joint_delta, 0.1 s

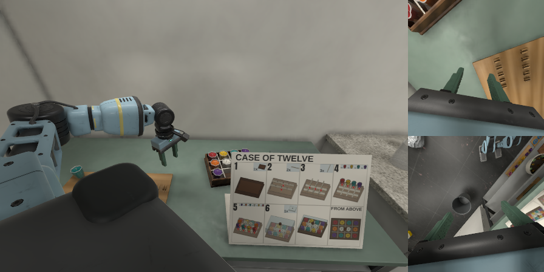R joints 80 66 -55 129 95 -107 62, 330 -302 250, -1 1 -100, 0 100 1, 110. L joints 94 82 -96 99 88 -78 113, 385 517 118, 1 -1 -100, -99 -11 -1, 55. Torso joints 508. Base. Head 42 35. Camera 92 59 600, 61 55 -57, 67 -74 0

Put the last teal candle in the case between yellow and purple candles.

R500500500500500499500500 L485581507506506507425500 B500500500
